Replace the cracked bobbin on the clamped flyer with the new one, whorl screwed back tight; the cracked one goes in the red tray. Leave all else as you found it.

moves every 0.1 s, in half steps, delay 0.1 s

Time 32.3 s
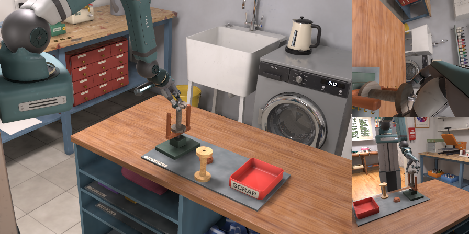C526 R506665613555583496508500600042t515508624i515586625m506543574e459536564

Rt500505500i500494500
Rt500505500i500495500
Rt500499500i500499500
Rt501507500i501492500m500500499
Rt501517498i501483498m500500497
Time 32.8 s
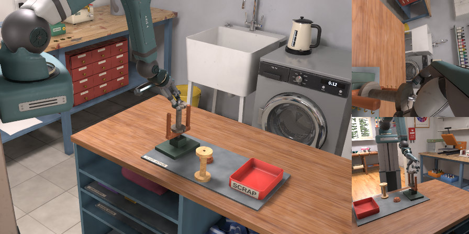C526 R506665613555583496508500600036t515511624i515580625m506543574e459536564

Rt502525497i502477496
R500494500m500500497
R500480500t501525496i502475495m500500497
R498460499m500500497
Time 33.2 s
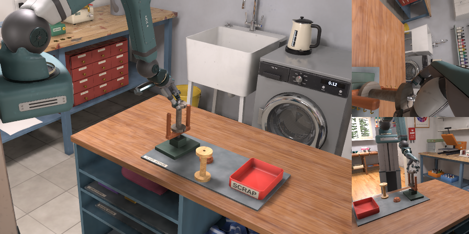C526 R506664613555583496508500600033t515513625i515579625m506544570e459534564

R498440499m500500497
R500426500i503475495m500500497
R500418500
R500414500m500500497
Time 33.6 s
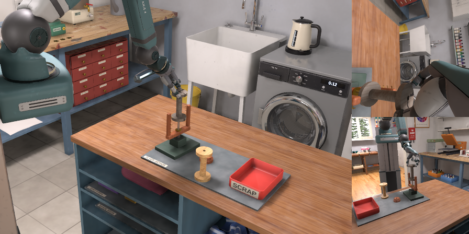C526 R506649613556583496508500600033t515513625i515579625m506544567e454522559

R500412500
R504418497
R508426493500502500500m500501498
R522444485500506500500
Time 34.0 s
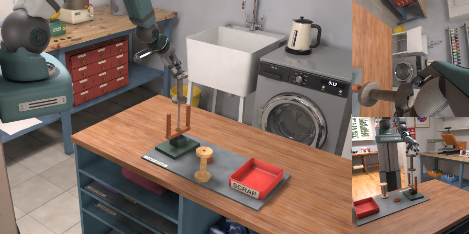C526 R506631612556583496508500600033t515513625i515579625m506544564e448510551

R538468471500510500500
R558490456500514500500
R575502445500518500500
R585508435500520500500
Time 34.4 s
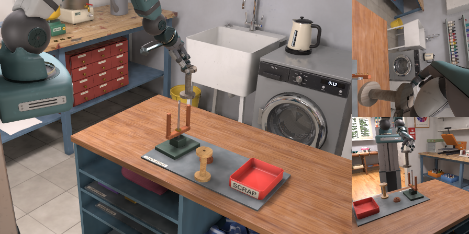C526 R517627604555583490518500598034t515513625i515579625m506545563e451509546

R587510431500520500500
R588510429500522500500
R588508429500520500500
R591508428500520500500
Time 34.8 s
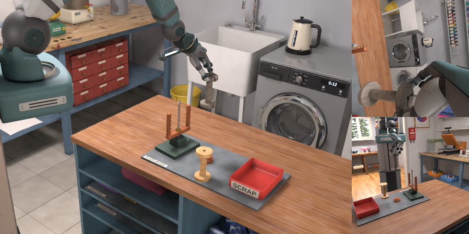C526 R536630589552583482533500594034t515513625i515579625m506545563e459512541

R591508428500520500500
R588510429501518498500
R587512431499518497500
R584520432498516499500
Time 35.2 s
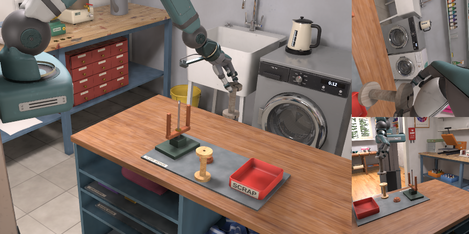C526 R554632574549583475546500589034t515513625i515579625m506545563e468518535

R582534433500516500500
R576552439500514500500
R564570448500512500500
R549586460501508498500
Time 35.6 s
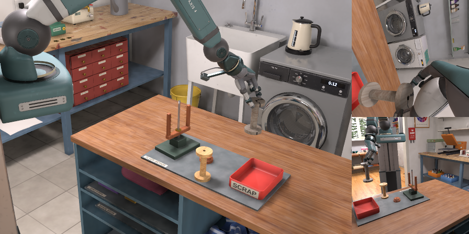C526 R570643561546584469555501583034t515513625i515579625m506545563e479530532

R533598472501506498500
R520600484
R508592493
R500572500
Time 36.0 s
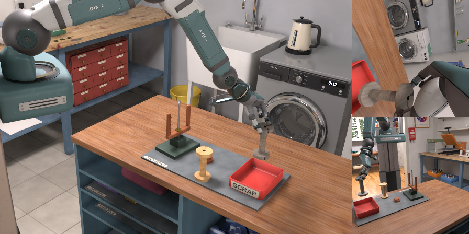C526 R576663557545583468558500581034t515513625i515579625m506545563e486548531

R497550501
R497528501
R499510502
R499502502500500500500
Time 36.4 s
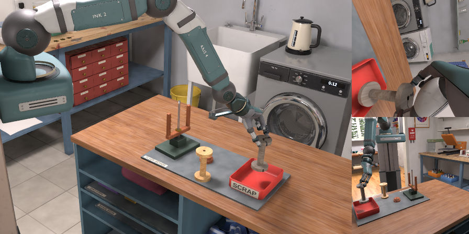C526 R576671557545583468558500582034t515513625i515579625m506545563e488554532

hold
hold
R496510500
R491522500
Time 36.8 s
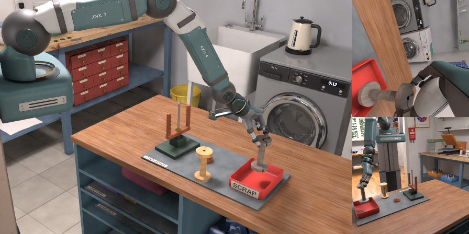C526 R575671557545583468558500582034t515513625i515579625m506545563e488554532

R491540500
R494550499
R498548499
R500540500
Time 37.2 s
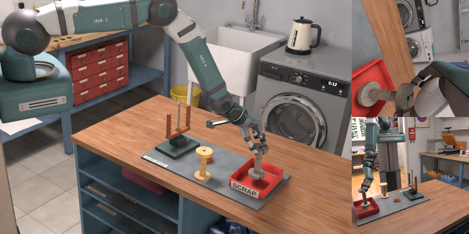C526 R574681557545583468558500582034t515513625i515579625m506545563e489562533

R500528500
R498520499
R500510500
hold
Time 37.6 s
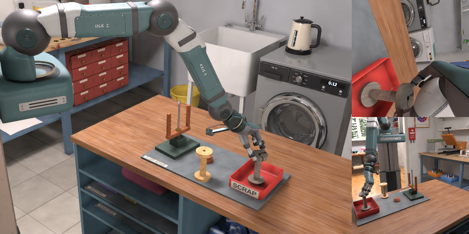C526 R574686557545583468558500582034t515513625i515579625m506545563e489567533

R499500502
hold
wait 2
Rt500513498i501487498
Rt501500500i500499500
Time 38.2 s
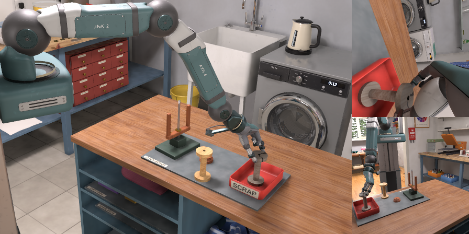C526 R574686557545583468558500582035t515512624i515580625m506545563e489567533

Rt500498500i500502500
Rt500496500i500504500
Rt500491500i500510500m500499503
Rt500489500i500512500m500500506
Rt500493500i500508500m500498507
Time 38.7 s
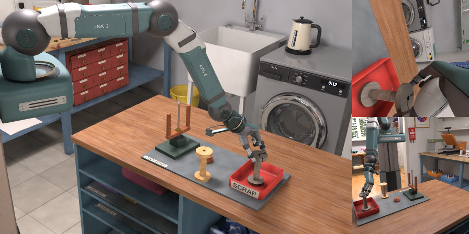C526 R574686557545583468558500582048t515504625i515590626m506544566e489567533

Rm500500506
Rm500500505
hold
Rm500500502
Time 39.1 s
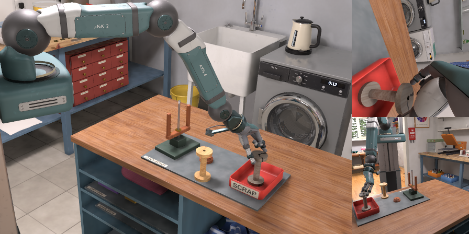C526 R574686557545583468558500582052t515501624i515592626m506543573e489567533

Rm500500501
R500492500m500500501
R500478500
R500460500
R500442500
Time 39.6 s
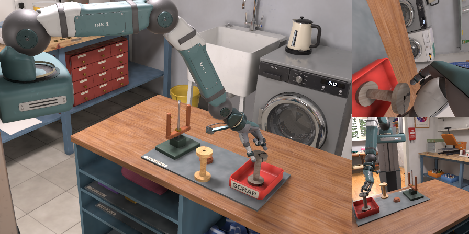C526 R574681557545583468558500582052t515501624i515592626m506543574e489562533

R498426499500500500500
R494410499
R481406501500498500500
R464410503
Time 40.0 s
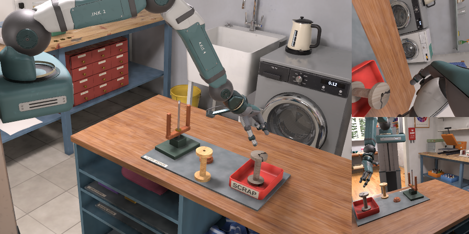C526 R572663557546583468557500582052t515501624i515592626m506543574e486546532

R441428505500496500500
R419450507499494502500
R406472511499492502500
R399488511500492500500
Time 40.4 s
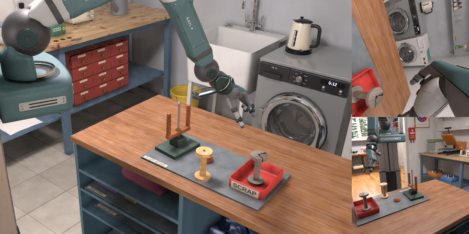C526 R556651559547583470553500584052t515501624i515592626m506543574e478529533

R399506510500490500500
R399520511499490502500
R410538511499490502500
R427558509500492500500
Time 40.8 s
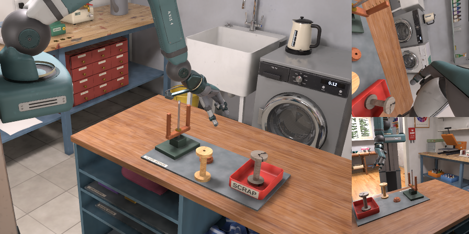C526 R535655561549583474547500588052t515501624i515592626m506543574e473525536

R449572507500494500500
R470574504
R487562502
R495544502
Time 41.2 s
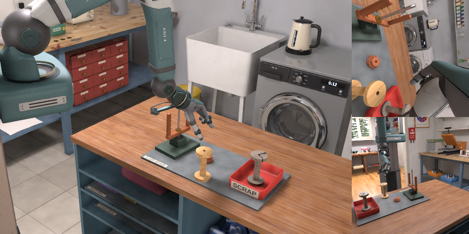C526 R528670562550583475545500589052t515501624i515592626m506543574e478537541

R497524501500500500500
hold
R500502500
hold
